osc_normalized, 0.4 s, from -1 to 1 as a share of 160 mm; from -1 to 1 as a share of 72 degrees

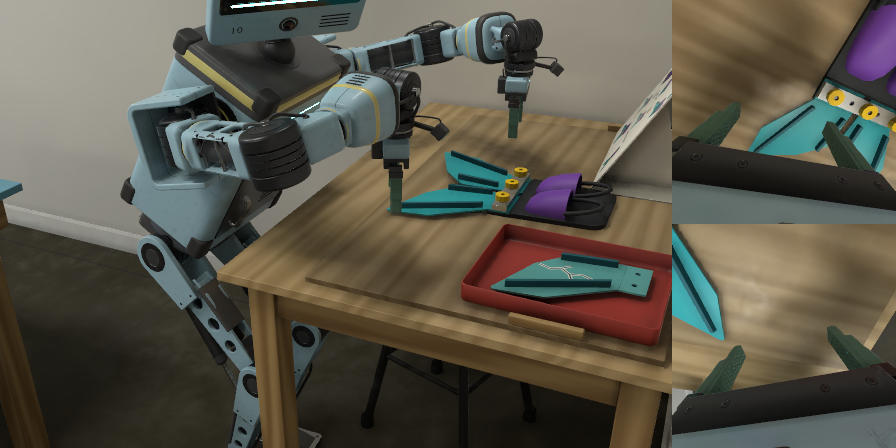R 439 -99 120, -1 0 -100, 43 -90 0, 110. L 545 365 128, 1 0 -100, 18 -98 0, 110. Base. Camera 963 -1298 703, -43 79 -44, 88 47 -3

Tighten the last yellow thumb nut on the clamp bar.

[0.000, 0.000, 0.000, 0.000, 0.000, 0.000, -0.99, -0.037, 0.083, 0.000, -0.001, -0.001, 0.023, -0.99, 0.000, 0.000, 0.000]
